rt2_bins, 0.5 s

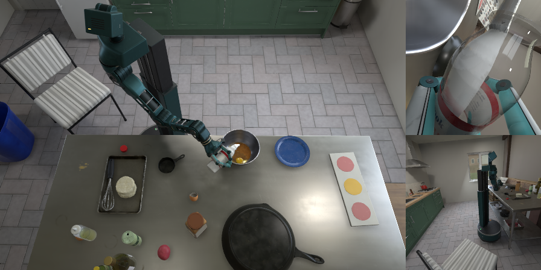R -24 684 1058, 2 99 -10, 10 10 99, 8, tips 0 -25 148, 5 3 145, -5 3 146. Base. Camera 399 979 2306, -31 -36 -88, -72 69 -2

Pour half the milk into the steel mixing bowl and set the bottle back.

0 127 128 130 129 120 128 228 128 128 128 128 128 128 128 128 128 128 128 128
